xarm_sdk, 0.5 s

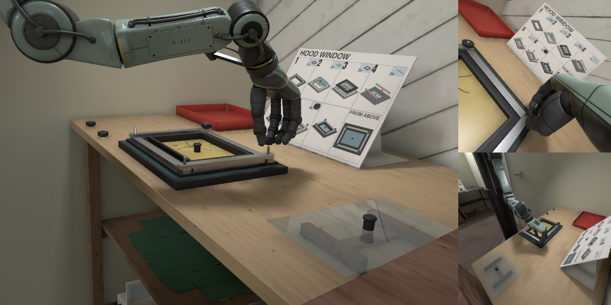R 734 -129 80, 0 0 -100, 94 35 0, 21, tips 19 35 148, 28 75 150, 5 74 149, -16 69 145. Base. Camera 216 -880 283, 47 84 -26, 88 -48 5
arm.set_servo_cartesian([734.1, -129.4, 80.5, 179.9, 0.1, 110.3])
arm.set_gripper_position(153)
arm.move_thumb(19.4, 34.8, 148.5)
arm.move_index(27.5, 75.2, 150.3)
arm.move_middle(4.9, 74.3, 149.3)
arm.move_ring(-16.2, 68.9, 145.2)
base.move(0.0, 0.0, 0.0)

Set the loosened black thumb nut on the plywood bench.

arm.set_servo_cartesian([728.5, -48.3, 102.0, 179.8, 0.1, 107.7])
arm.set_gripper_position(43)
arm.move_thumb(20.9, 43.4, 146.6)
arm.move_index(26.6, 68.2, 148.3)
arm.move_middle(5.0, 72.5, 148.6)
arm.move_ring(-16.2, 68.8, 145.2)
base.move(-0.1, 0.0, 0.0)
